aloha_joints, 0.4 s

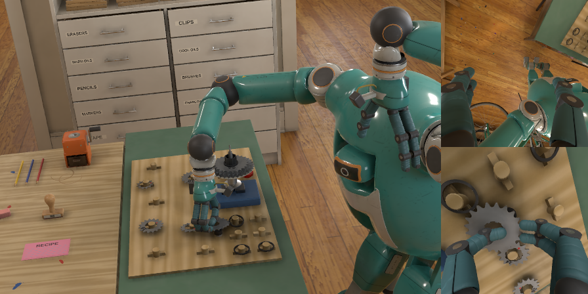R joints 73 68 -59 110 82 -72 14, 478 -197 28, 9 21 -97, 73 65 20, 19, tips 0 -21 130, 12 15 131, -12 15 131. L joints 28 137 28 96 -36 111 -56, 302 320 470, 0 0 -100, 0 -100 0, 126, tips 0 75 145, 12 -74 147, -12 -74 147. Torso joints 438. Base. Camera 1024 1226 1092, -34 -81 -47, -90 42 -7
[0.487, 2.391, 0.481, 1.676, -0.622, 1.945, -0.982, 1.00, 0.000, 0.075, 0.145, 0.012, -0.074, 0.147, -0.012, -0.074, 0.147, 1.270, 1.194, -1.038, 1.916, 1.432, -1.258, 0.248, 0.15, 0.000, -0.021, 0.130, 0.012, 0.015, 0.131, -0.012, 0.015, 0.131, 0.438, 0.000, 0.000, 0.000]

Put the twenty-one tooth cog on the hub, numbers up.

[0.488, 2.391, 0.481, 1.676, -0.622, 1.944, -0.982, 1.00, 0.000, 0.075, 0.145, 0.012, -0.074, 0.147, -0.012, -0.074, 0.147, 1.277, 1.193, -1.037, 1.916, 1.435, -1.267, 0.249, 0.03, 0.000, -0.013, 0.126, 0.012, 0.009, 0.128, -0.012, 0.009, 0.128, 0.438, 0.000, 0.000, 0.000]
